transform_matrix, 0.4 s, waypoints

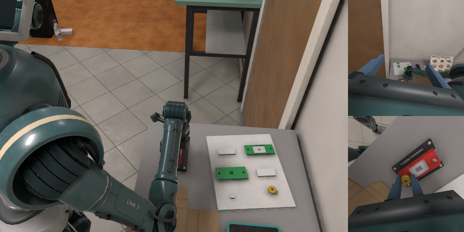R 409 -112 45, -1 0 -100, 93 37 -1, 25. L 307 176 596, 57 -79 -23, -81 -58 -5, 110. Base. Camera 6 -604 864, 45 55 -70, 78 -63 0
right matrix: -0.373 0.928 -0.008 0.409 0.928 0.374 0.004 -0.112 0.006 -0.006 -1.000 0.045; gripper: 0.025
left matrix: 0.096 -0.814 0.573 0.307 -0.219 -0.579 -0.785 0.176 0.971 -0.051 -0.234 0.596; gripper: 0.110
base: 0.000 0.000 0.000

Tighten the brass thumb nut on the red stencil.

right matrix: 0.489 0.872 0.007 0.411 0.872 -0.489 0.003 -0.113 0.006 0.005 -1.000 0.047; gripper: 0.012
left matrix: 0.096 -0.814 0.574 0.307 -0.220 -0.579 -0.785 0.176 0.971 -0.051 -0.234 0.597
